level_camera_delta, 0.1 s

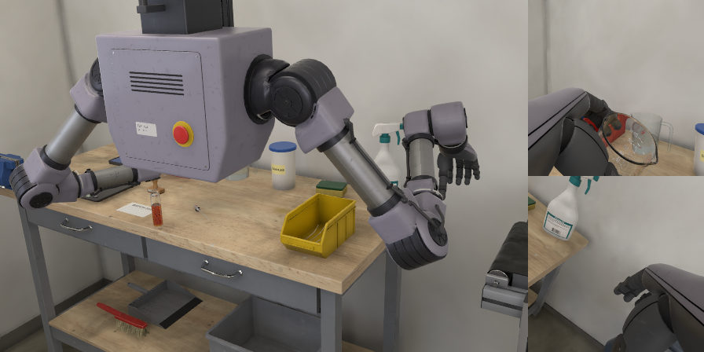R 430 507 1270, 0 100 0, 52 0 85, 96, tips 15 -12 123, 26 105 124, 5 106 125, -16 106 122, -40 102 103. L -258 500 1645, 56 65 52, 32 41 -86, 63, tips 15 -8 124, 24 -85 125, 5 -86 126, -14 -84 121, -35 -80 109. Base. Camera 718, -1 34 94, 100 4 0

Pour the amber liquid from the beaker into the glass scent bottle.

R500500500500500500500 L544497515494515491485t503463493i500517498m500513498r499505500l500500500 B500500500
